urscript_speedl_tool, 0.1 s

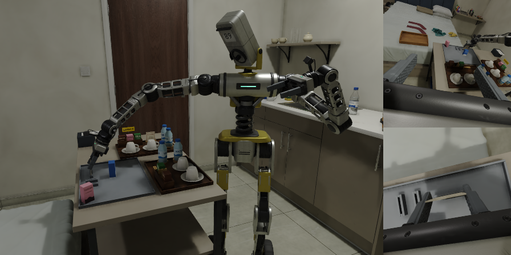R -508 522 1231, -48 86 -18, -36 0 93, 59. L 325 141 1028, -95 29 -11, -14 -7 99, 110. Base. Camera 587, 0 26 96, 100 1 0

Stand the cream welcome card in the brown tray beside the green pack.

speedl(in_tool([0.065, -0.010, -0.183, 0.00, 0.00, 0.00]), a=5) # right
rq_move(131) # right
speedl(in_tool([0.000, 0.000, 0.000, 0.00, 0.00, 0.00]), a=5) # left
rq_move(0) # left
set_base([0.000, 0.000, 0.00])
